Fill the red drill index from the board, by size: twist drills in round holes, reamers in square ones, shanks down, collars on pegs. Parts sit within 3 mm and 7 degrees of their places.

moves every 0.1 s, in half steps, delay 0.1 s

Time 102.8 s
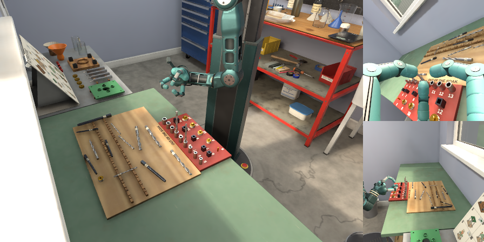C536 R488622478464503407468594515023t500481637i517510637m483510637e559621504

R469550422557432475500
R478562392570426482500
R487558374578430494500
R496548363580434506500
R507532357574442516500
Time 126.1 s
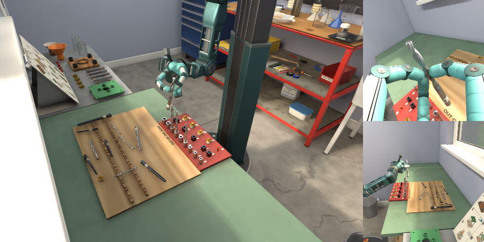C536 R494601435493515401438577516008t500492637i517510637m492504637e535623537

R479580561482532486500
R488608528493518492500
R495610509
R499590502
R500564504500502500500
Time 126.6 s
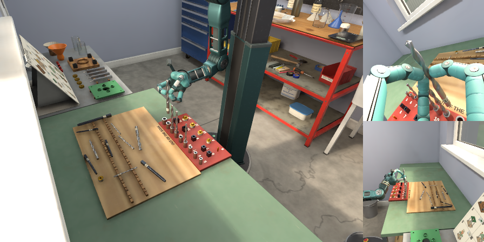C536 R489618450469500405452586516008t500492637i517510637m492504637e549622548

R501534503
R502512501
hold
hold
R501504503502500501500
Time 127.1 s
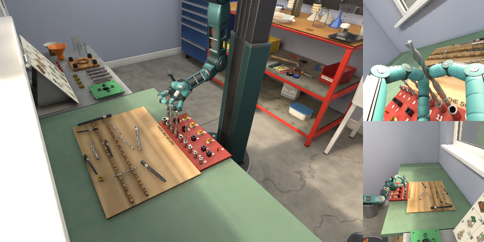C536 R489627450468500405452586516008t500492637i517510637m492504637e548622547

R502506505504500502500
R502508505504500500500
R501506503504498500500
R499508502
R499508502
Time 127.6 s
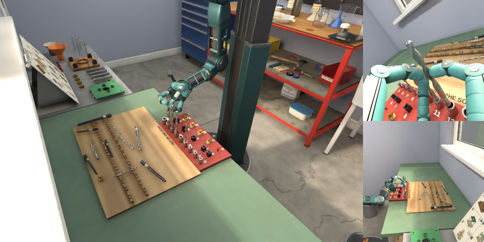C536 R490629451469502405452586518008t500492637i517510637m492504637e549622548

R500510500
R500510500
hold
R500502500
hold
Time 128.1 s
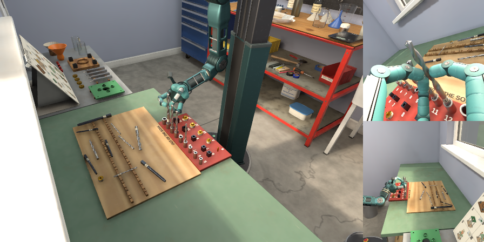C536 R489631451469502405452586518008t500492637i517510637m492504637e548622547

hold
R500510500
R500520500
R500524500
R500522500
R500518500
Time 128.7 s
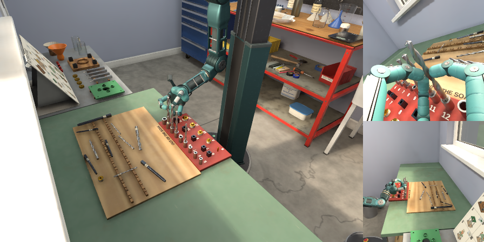C536 R489635451469502405452586518008t500492637i517510637m492504637e547622546

R500510500
R500506500
hold
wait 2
Rt500499498i495497497m501499497
Rt500492500i499499499m494503499
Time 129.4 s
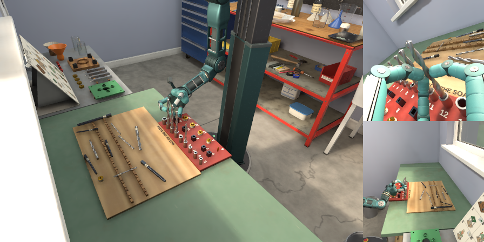C536 R489637451469502405451586518008t500492637i517510637m492504637e546622545

Rt500488500i501501499m490506499
Rt500488501m490506500
Rt500494500i502501500
Rm497502501
hold
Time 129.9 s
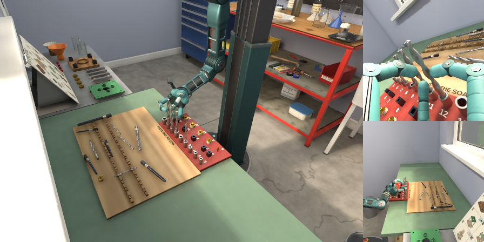C536 R489637451469503405452586518025t500479637i518510636m483510636e546622545

hold
hold
hold
hold
R501492528
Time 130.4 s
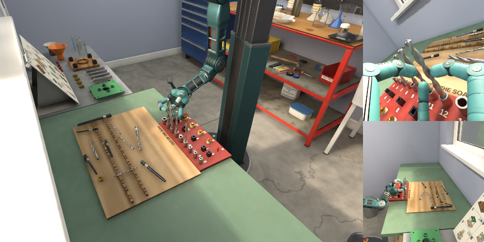C536 R489637451469503405452586518026t500479636i518511636m482511637e546622546

R502484557
R502476587
R499470606499500502500
R492466611500500504500
R482474594507492504500
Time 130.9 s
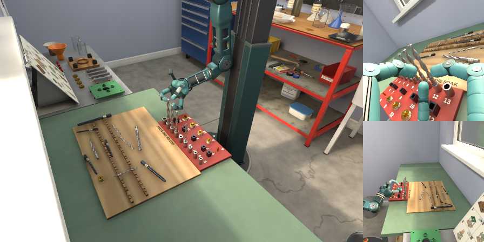C536 R490633468469502405451585518026t500479636i518511636m482511637e556621546

R472524533531470496500
R461576466557448489500
R452594432575438485500
R443588423585442488500
R435566412593450495500
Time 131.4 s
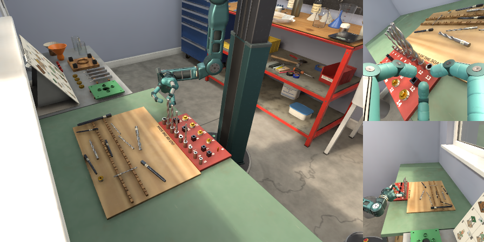C536 R483643472501537407447579531026t500479636i518511636m482511637e537623539

R429540402596460503500
R428502392595474513500
R433470386587486523500
R447448389571496528500
R468446402555502529500
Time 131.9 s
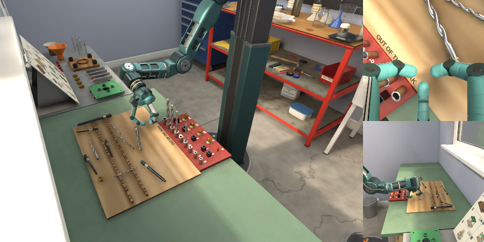C536 R466652448519593470430534563026t500479636i518511636m482511637e498608513

R483466428536504526500
R493490453522502518500
R496504478509502509500
hold
R499500502499500502500
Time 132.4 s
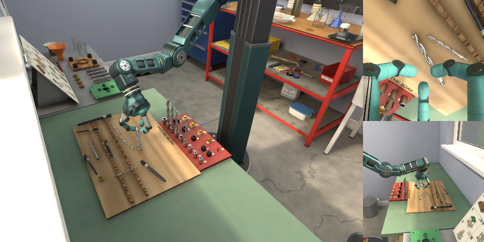C536 R460646432501600501428500570026t500479636i518511636m482511637e493591492

hold
hold
hold
R498524499t500497500i502501500m498501500
R498548499
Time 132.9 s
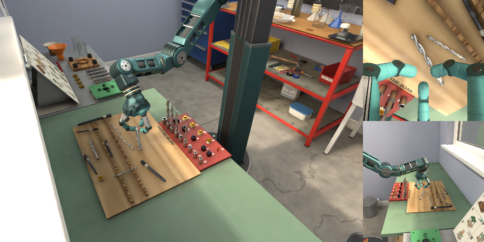C536 R460646432500600500428500570026t500479636i518511636m482511637e493592492

R498554499
R498546499
R500538500
R501530503
R500520500
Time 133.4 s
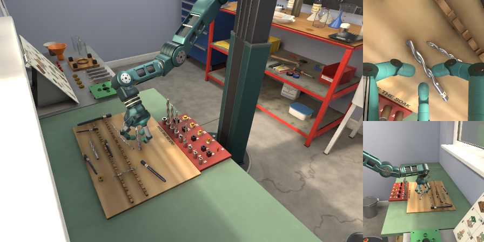C536 R460658432500600500428500570031t500476636i520512636m480512637e492591491

R500512500
R500506500
hold
hold
hold
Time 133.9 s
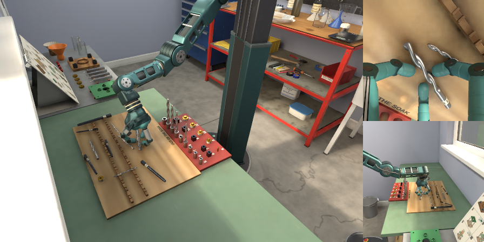C536 R460661432500600500428500570031t500476636i520512636m480512637e492590491

Rt500506500i496498500m505497500
hold
Ri496498500
Rt500503500i496497500m505497500
Rt500503500i496498500m505497500
Rt500503500i498499500
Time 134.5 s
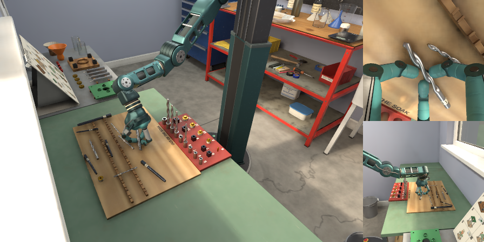C536 R460661432500600500428500570019t500483636i516509637m485508637e492590491

Rt500504500i500500499m505497499
Rt500504500i500500499m506497499
Rt500504500
Rt500504500m505497499
Rt500504500i499499499m505497499
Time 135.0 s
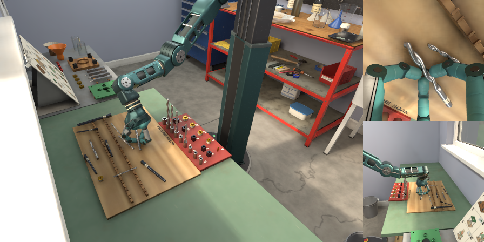C536 R460661432500600500428500570012t500488637i517510637m491505637e492590491

Rt500505500m505497499
Rt500505500i499499499
Rt500505500
Rt500504496i492495495m508496494
Rt500509491i485491489m514492487
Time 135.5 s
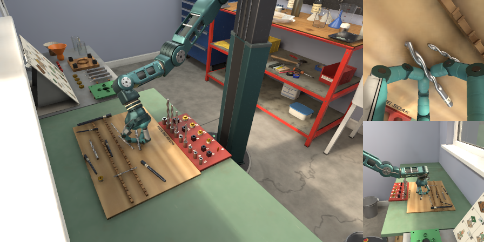C536 R460661432500600500428500570009t500492638i518511637m493504638e492590491

Rt500513487i480488484m519489480
Rt500512489i482490486m518490482
Rt500509493i485491490m514492487
Rt500508494i486492491m513493489
hold
Rm513493488
hold
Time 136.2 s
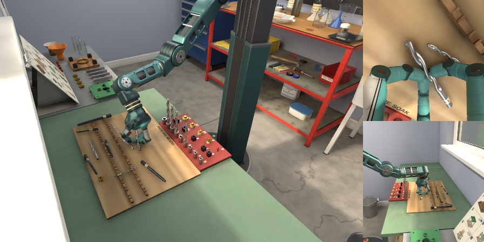C536 R460661432500600500428500570007t500493636i518510636m494503637e492590491

R500486500
R499458497
R501442489485504499500
R507444479458508498500t500509493i485491490m514492487
R511448479436514501500t500511491i482490487m516491484
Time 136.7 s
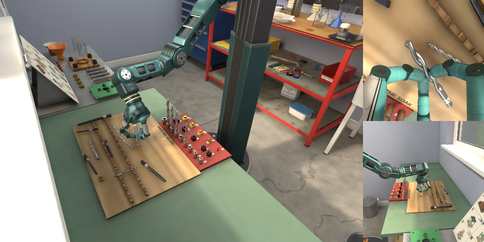C536 R460652430500600492430506571007t500493636i518510636m494503637e493593493

R516438486425516501500t500512490i481489486m518490483
R522430496422518502500
R528412512419520503500
R533392531419522503500
R538380549427522502500
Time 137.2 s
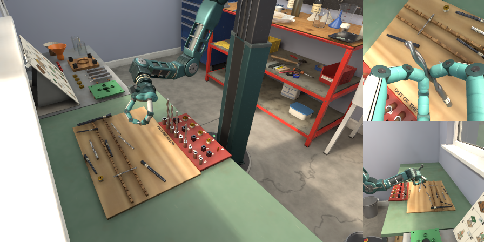C536 R466632427492572431440552561006t500493636i518510636m494503637e508613515

R540382562435520500500
R542388567442518499500
R543392570448516500500
R544396575451516499500
R548404581452516497500
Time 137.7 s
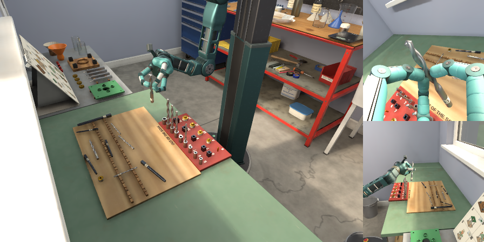C536 R476601443478527406448578534006t500493636i518510636m494503637e530622535

R542454571461512497500
R529516556470510498500
R512580529483506498500
R501618507
R497630501
